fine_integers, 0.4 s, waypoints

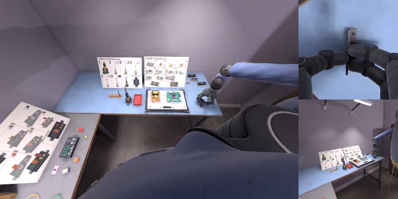R 412 -687 806, -1 0 -100, 81 58 0, 0, tips 0 -11 157, 15 9 159, -15 9 159. Base. Head -22 54. Camera 121 -38 1573, 54 -21 -81, -37 -93 -1
41206,-68708,80611,-14369,-27878,30,0,0,-1143,15740,1517,880,15938,-1517,899,15934,0,0,0,-3843,9437

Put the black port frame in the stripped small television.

41835,-67610,84464,-9138,-30002,7,55,0,411,14756,1517,-497,15154,-1517,-494,15150,1,8,-1,-3836,9436
